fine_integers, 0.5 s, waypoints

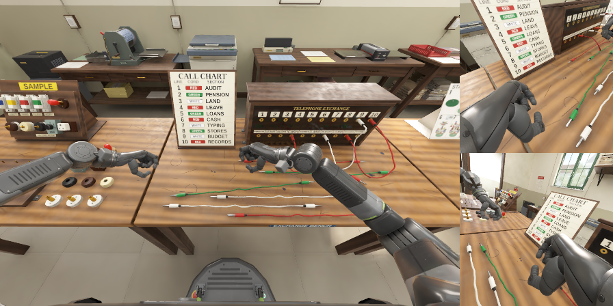R 447 -50 154, 2 53 -85, 76 54 35, 7, tips 18 31 106, 18 63 108, 7 44 74, -10 40 66, -21 39 59. L 449 312 103, -18 -47 -86, -93 37 0, 7, tips 18 -31 106, 18 -63 108, 7 -44 74, -10 -40 66, -22 -39 60. Base. Head 0 46. Camera 83 4 610, 68 0 -73, 0 -100 0
44691,-4995,15444,-11980,-25639,-7465,713,1760,3094,10631,1791,6259,10767,659,4356,7389,-973,4036,6632,-2139,3872,5934,44853,31232,10305,15002,-22114,4137,705,1774,-3127,10633,1791,-6291,10771,652,-4372,7442,-997,-4002,6615,-2151,-3883,5992,0,0,0,13,7999

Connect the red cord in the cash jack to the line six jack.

44704,-5036,15442,-11981,-25637,-7469,731,1772,3065,10640,1802,6269,10747,657,4364,7407,-974,4037,6644,-2103,3875,5875,44851,31204,10302,15007,-22110,4125,720,1775,-3073,10652,1787,-6270,10769,576,-4403,7481,-1010,-4020,6555,-2145,-3882,5982,6,-7885,0,17,7996
